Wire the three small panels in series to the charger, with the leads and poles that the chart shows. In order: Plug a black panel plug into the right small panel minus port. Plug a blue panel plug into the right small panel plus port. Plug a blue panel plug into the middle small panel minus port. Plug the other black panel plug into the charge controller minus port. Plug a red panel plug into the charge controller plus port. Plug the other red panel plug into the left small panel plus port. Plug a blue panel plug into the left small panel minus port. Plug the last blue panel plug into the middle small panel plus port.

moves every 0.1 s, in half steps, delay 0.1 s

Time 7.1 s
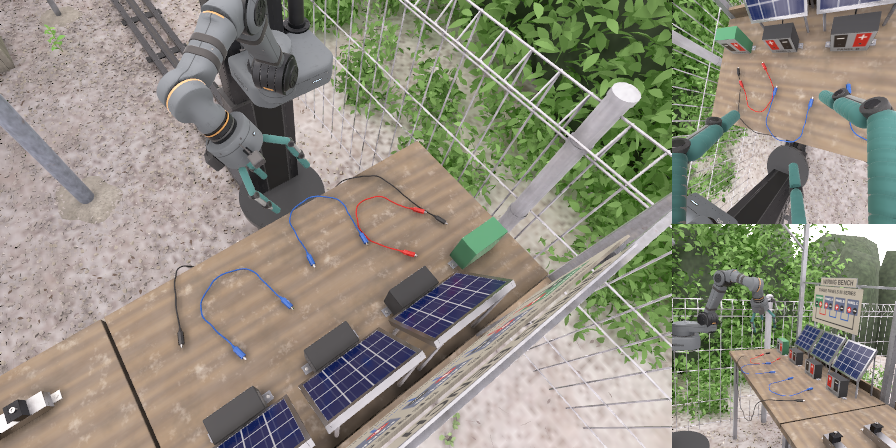C562 R477691376552585496490501401128e456622435

hold
B504500494
B515500480
B529500463
B540501449
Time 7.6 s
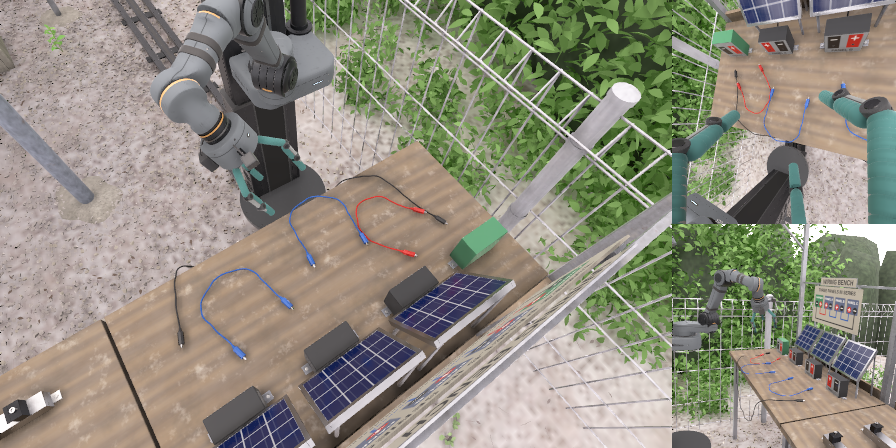C562 R473690373552585493486501401128e456622433

B545503442
B544504442
B537505449
B526506463
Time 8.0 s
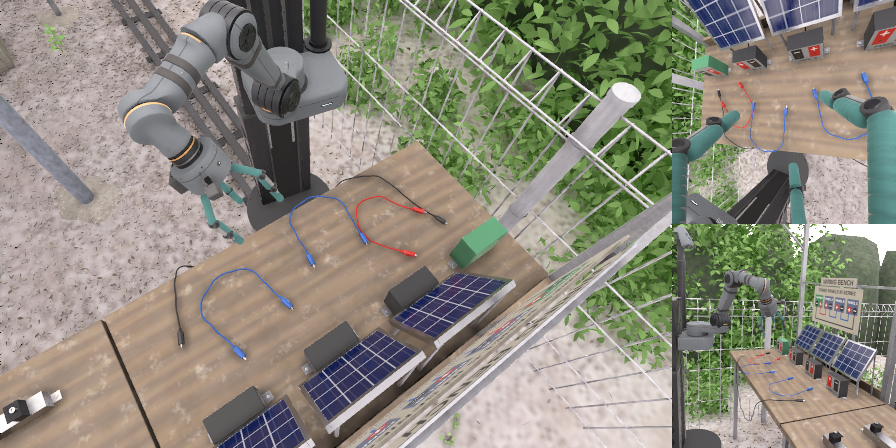C562 R460691354550585485469501405128e453622418

B512503482
hold
hold
hold
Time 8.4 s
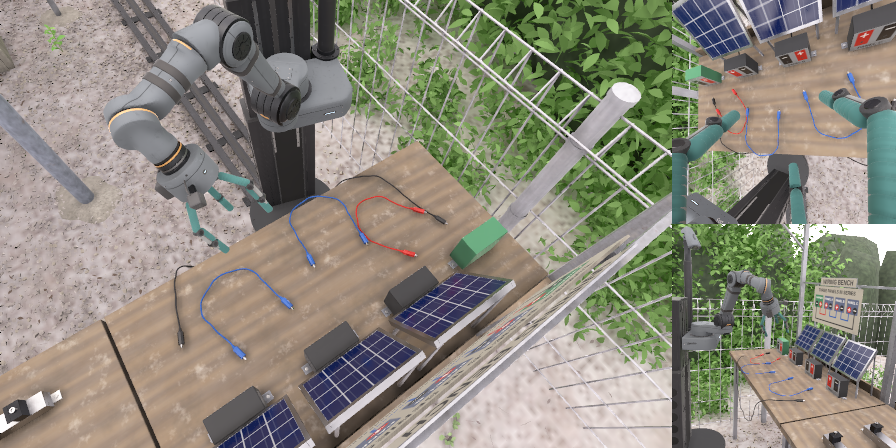C562 R456691351549585483465501406128e451622413

hold
hold
hold
hold
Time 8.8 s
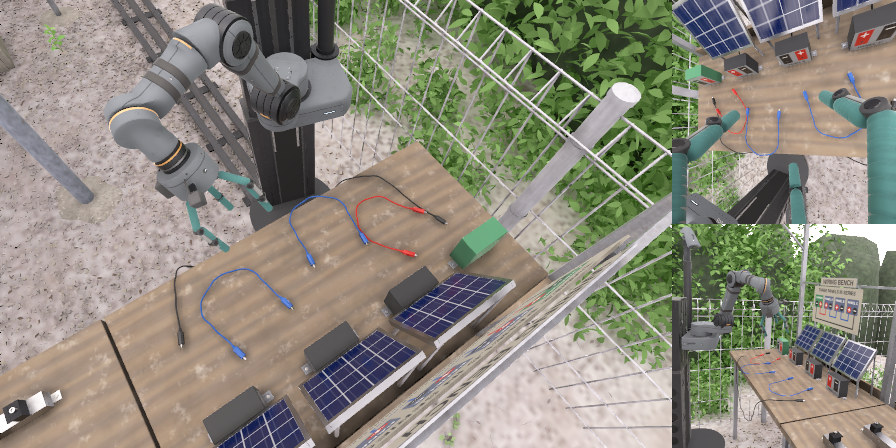C562 R456691351549585483465501406128e452622413

hold
hold
hold
R494504502500500503500
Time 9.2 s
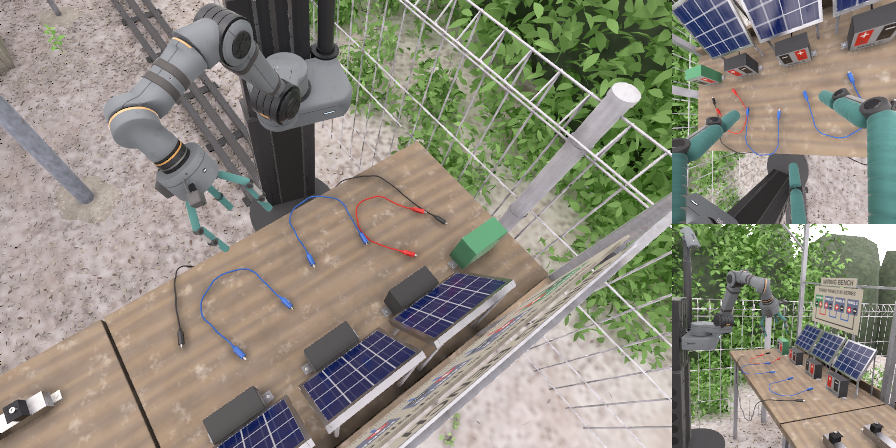C562 R456691351549585483465501406128e452622413

R483514502501500507500
R469524504503500513500
R454534506504500520500
R439542506504498526500e492500499
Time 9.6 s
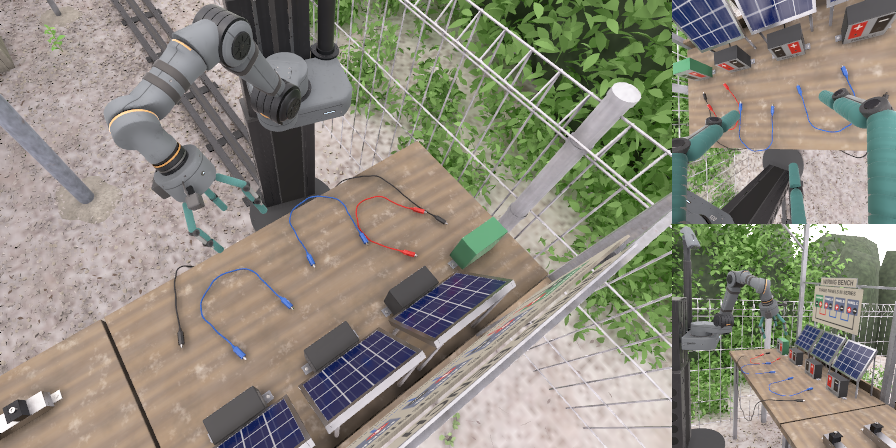C562 R451695352543589484465500406128e451622413

R424546508504498531500e486500499
R406548509503498537500e489500499
R393546506503494543500e489500497
R385542503501492547500e489502497
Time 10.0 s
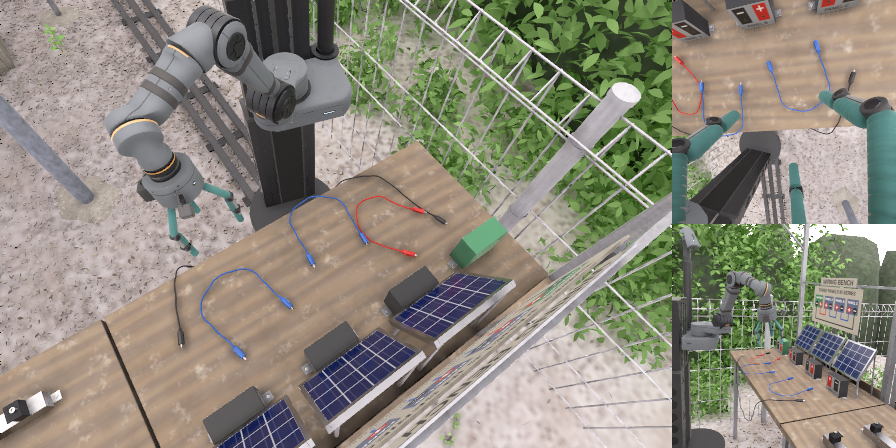C562 R433705354520597488467495406128e449622412

R376536495498488549500e489502497
R372524485495484552500e487502498
R374512473491478553500e487500498
R382502458488474553500e487502498
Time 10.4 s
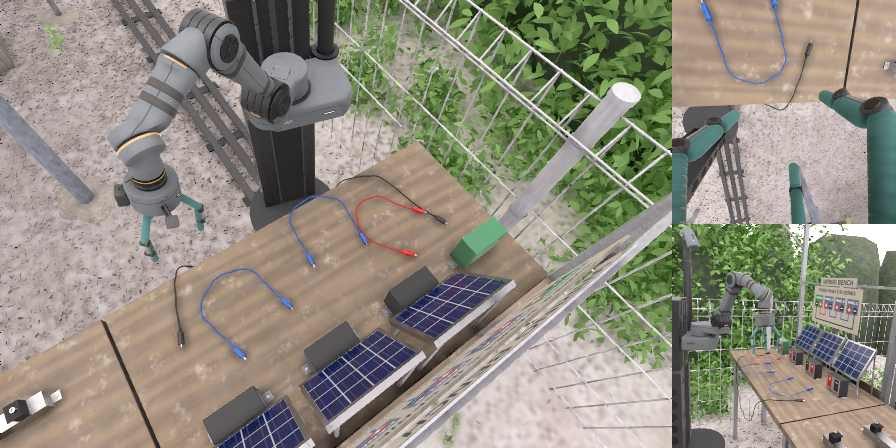C562 R406712352485598487482484403128e446623411

R397490441484468551500e487502498
R419482427482460548500e486502499
R446478415479454543500e484502500
R479478407478448536500e484502500
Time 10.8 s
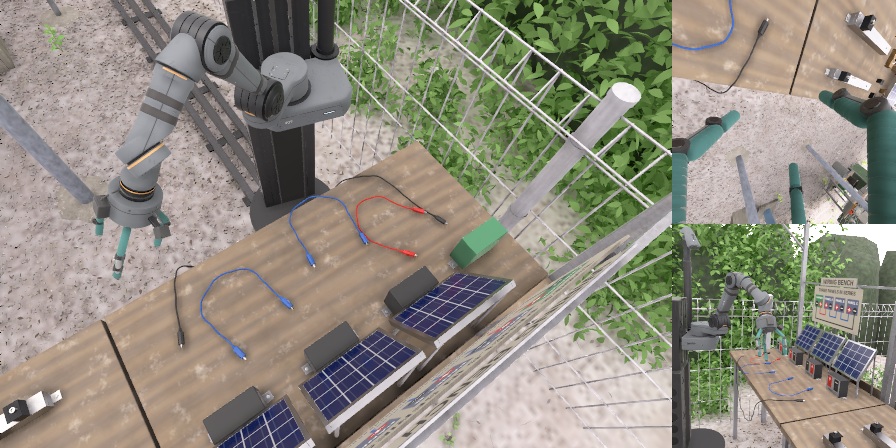C562 R385710339457585469516473405128e442624411

R514480405478442530500e486502502
R549486408479436521500e486502502
R581496420481432512500e486504502
R606508438484434503500e483504502
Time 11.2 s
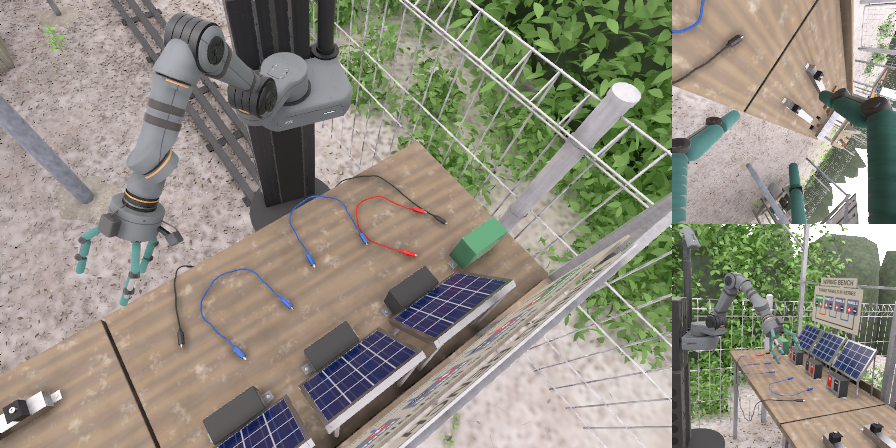C562 R391707319463570438560467427128e439624411

R617520463488436495500e477508501
R620534490493442483500
R600546516499456469500
R562554533504474456500
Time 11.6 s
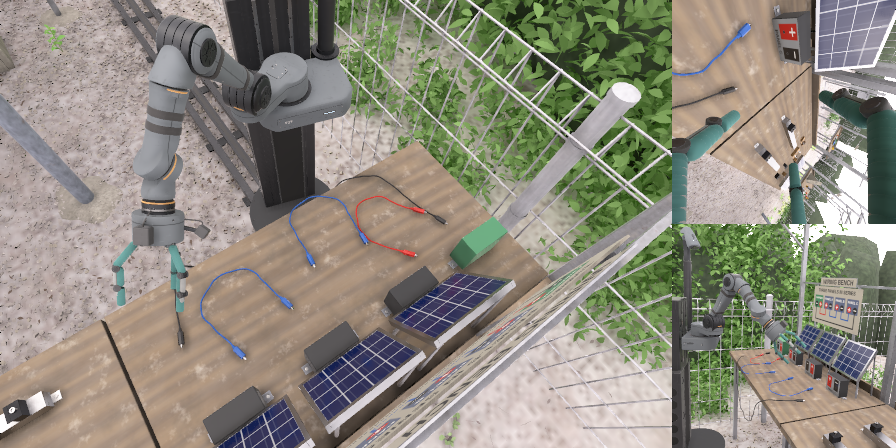C562 R415712312499565424582457462128e434626411

R517558541509496450500
R475554538511514450500
R448548532513524451500
R438542526512530457500e433534503
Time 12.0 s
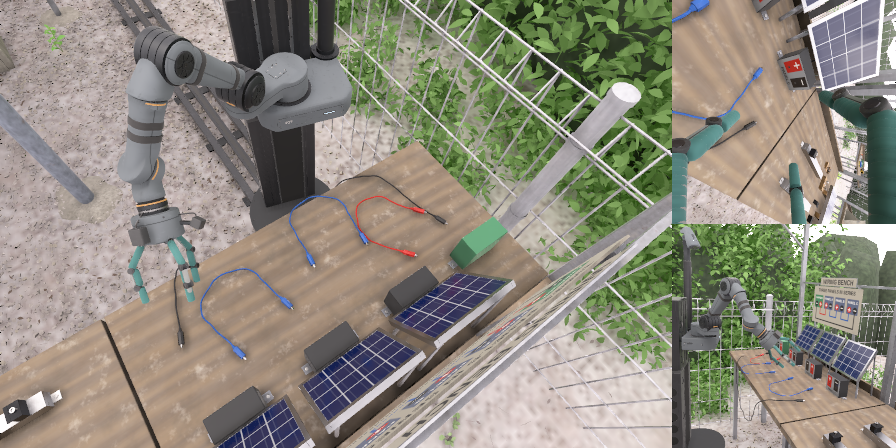C562 R417723320521566428562433458128e423631409

R435536523511532464500e441530509
R441528521507528469500
R449524518507524475500
R461520513504520480500
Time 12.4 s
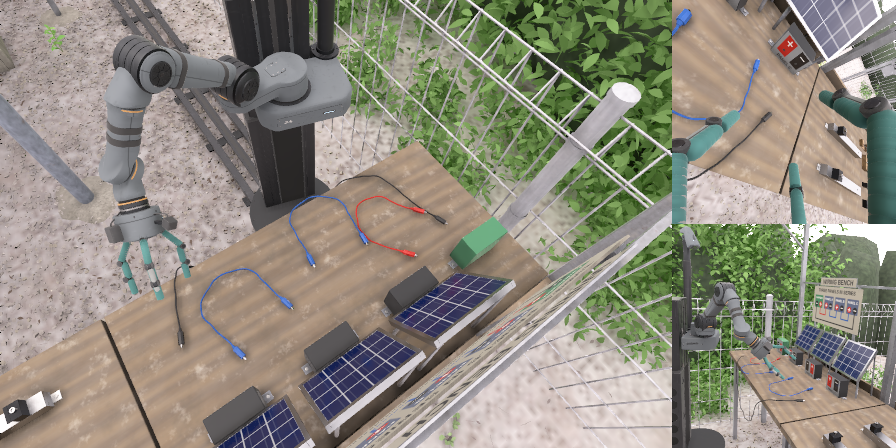C562 R403731325523565427531424443128e410638410

R473514508504514486500
R484508506502508493500
hold
hold
